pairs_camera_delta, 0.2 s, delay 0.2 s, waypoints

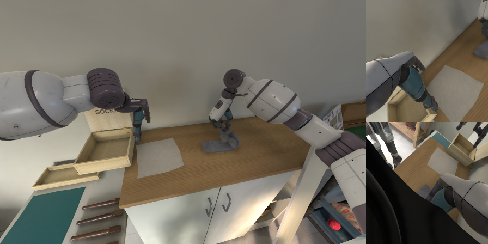R 210 37 683, 36 73 58, -89 45 -3, 1, tips 24 35 153, 26 57 153, 9 56 79. L -173 27 574, 0 81 58, -10 58 -81, 76, tips 21 7 153, 21 -124 155, 9 -54 93. Camera 538, 0 -82 -57

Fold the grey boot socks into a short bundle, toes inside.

R: position x=-31 y=+16 z=+6 rotation rx=+2.6 ry=+5.9 rz=-2.2 grip=-1 thumb thumb_x=+2 thumb_y=+38 thumb_z=-14 index index_x=+7 index_y=-31 index_z=-19 middle middle_x=+0 middle_y=+0 middle_z=+0 | L: position x=+0 y=+0 z=+1 grip=-1 thumb thumb_x=+0 thumb_y=+0 thumb_z=+0 index index_x=+0 index_y=+0 index_z=+0 middle middle_x=+0 middle_y=+0 middle_z=+0
